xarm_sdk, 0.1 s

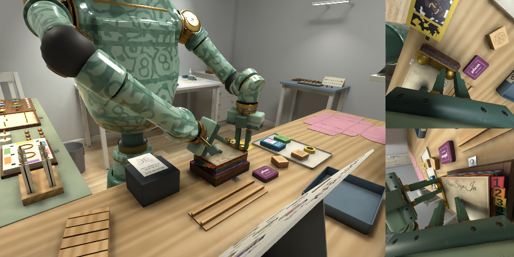R 392 134 896, -1 84 -54, -1 -54 -84, 25. L 425 205 893, 0 1 -100, 95 31 0, 21. Base. Camera 834 -365 1212, -71 60 -36, 64 77 3
right.set_servo_cartesian([392.5, 133.8, 896.2, -122.8, 0.8, -0.1])
right.set_gripper_position(193)
left.set_servo_cartesian([425.5, 205.5, 892.8, 179.9, -0.8, 107.9])
left.set_gripper_position(162)
base.move(0.0, 0.0, 0.0)

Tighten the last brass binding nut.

right.set_servo_cartesian([392.3, 133.5, 894.0, -123.0, 0.9, -0.2])
right.set_gripper_position(201)
left.set_servo_cartesian([426.7, 205.0, 893.3, 179.9, -0.9, 108.1])
left.set_gripper_position(0)
base.move(0.1, 0.0, 0.0)
